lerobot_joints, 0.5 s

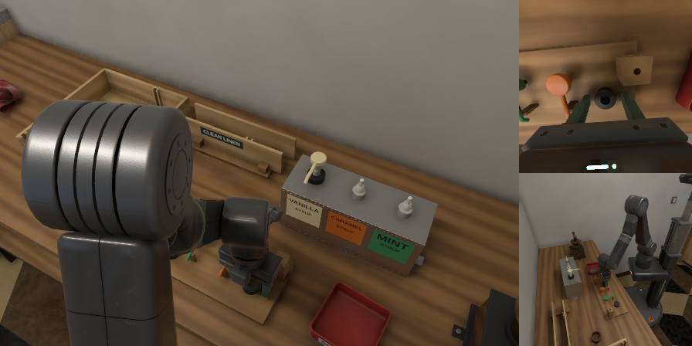R joints -40 40 104 0 36 21, 417 214 29, 0 0 -100, 32 -95 0, 58. Torso joints 449. Camera 184 -73 805, 44 48 -76, 73 -68 -1
{"j1.pos": -39.8, "j2.pos": 39.7, "j3.pos": 103.8, "j4.pos": 0.3, "j5.pos": 36.4, "j6.pos": 21.0, "grip.pos": 52, "t1.pos": 449.1}

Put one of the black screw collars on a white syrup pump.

{"j1.pos": -39.8, "j2.pos": 40.3, "j3.pos": 103.8, "j4.pos": 0.2, "j5.pos": 35.8, "j6.pos": 21.0, "grip.pos": 32, "t1.pos": 449.1}
